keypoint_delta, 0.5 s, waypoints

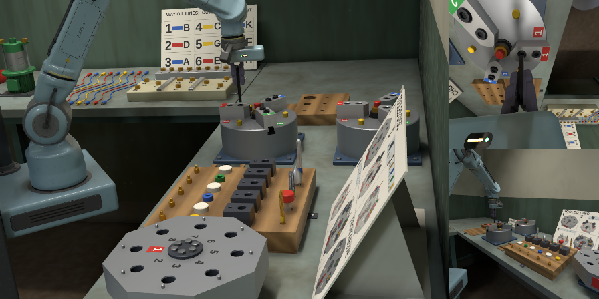R -5 426 1687, 1 100 0, -100 1 4, 7. Base. Camera 622, -3 35 94, 100 9 0

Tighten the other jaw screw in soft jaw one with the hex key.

R497500495486500517514500485 B500500500
